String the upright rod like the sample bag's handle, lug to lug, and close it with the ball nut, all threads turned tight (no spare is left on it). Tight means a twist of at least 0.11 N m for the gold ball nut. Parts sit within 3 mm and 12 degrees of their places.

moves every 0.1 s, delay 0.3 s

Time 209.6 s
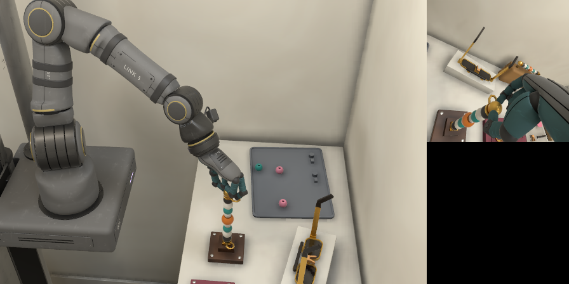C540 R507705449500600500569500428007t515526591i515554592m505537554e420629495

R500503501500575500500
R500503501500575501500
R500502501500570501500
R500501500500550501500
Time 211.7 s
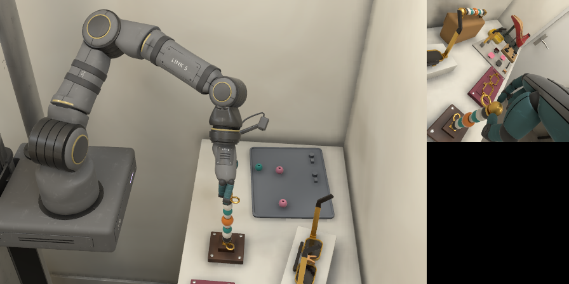C540 R507706450500600501497501400014t514521591i514559592m505537554e439647516

R501503499500435500500m500500503
R501505499499440500500
R501506499499445500500
R501505499499446500500
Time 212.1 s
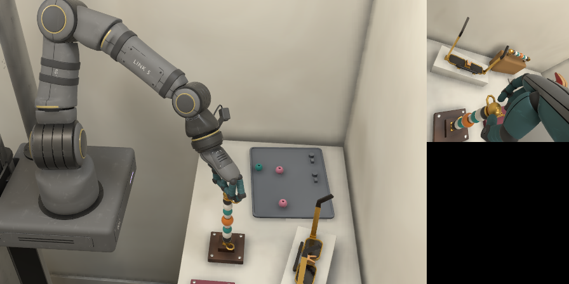C540 R507705450500600501573500432015t514520590i514560592m505536561e419628493

R501502498499446500500
R502500498500442500500
R502499499500437499500
R503499499500433498500
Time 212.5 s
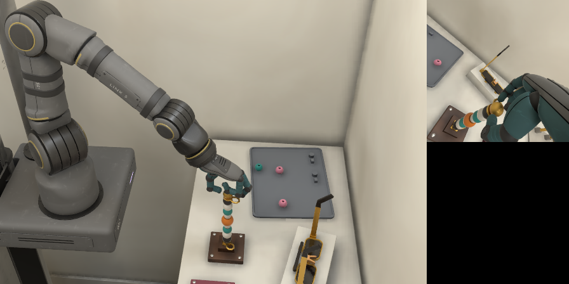C540 R507706450499600501599501486015t514520590i514560592m505536562e417625476

R502499499501433498500
R501499499501448499500
R500500499501468499500
hold
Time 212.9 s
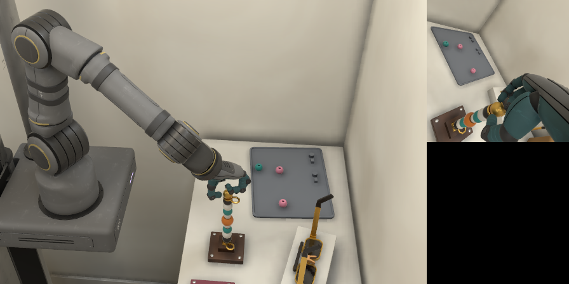C540 R508706450499600500586501551015t514520590i514560592m505536562e427626466

R500500500500495500500
hold
hold
Rt500501500i500498500
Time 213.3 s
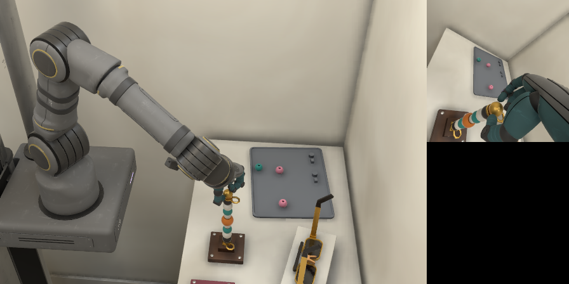C540 R508706450500600500562500578015t514520590i514560592m505536562e432627462

Rt500505500i500495500
hold
Ri500495500
Ri501495500
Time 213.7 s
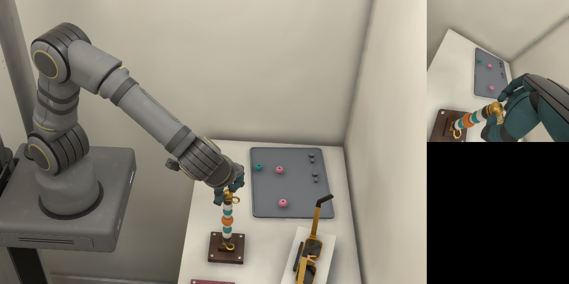C540 R508706450500600500561500579014t514520590i514559592m505536562e432627462

Rt500498499i500498499
Rt501507497i502492496m500500498
Rt502515493i503486491m500500497
Rt502519491i503484490
Rm500500497
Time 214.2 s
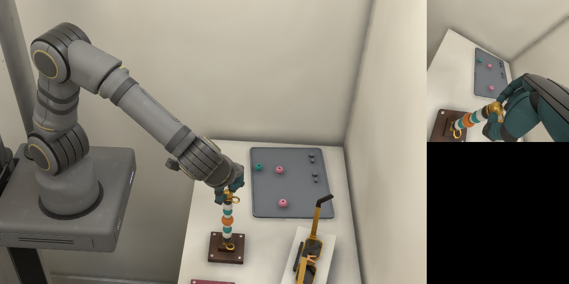C540 R508706450500600500562500579009t514523590i515553592m505536562e432627462

Rt502519490i502482489m500500497
Ri502481489
Rm500500497
R500500499
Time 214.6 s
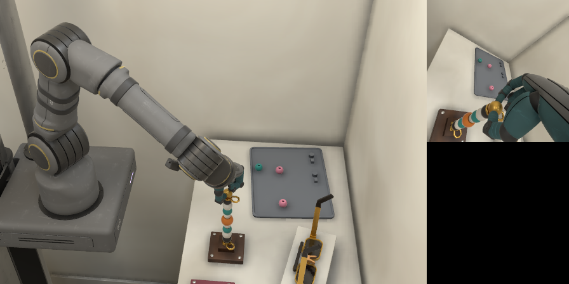C540 R508706450500600500562500579007t515525590i517553591m505536559e432627462

hold
Rm500500498
hold
hold
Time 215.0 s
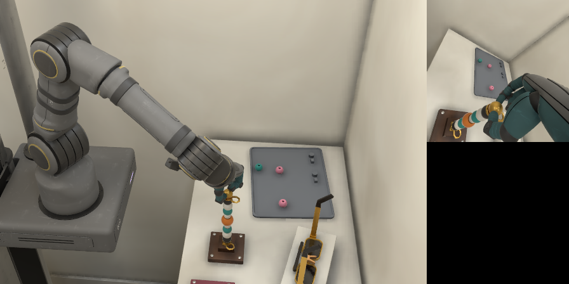C540 R508706450500600500562500579006t514526591i515553592m505536555e432627462

Rt503519489i504481488m500501499
hold
hold
hold
R500500500500502500500
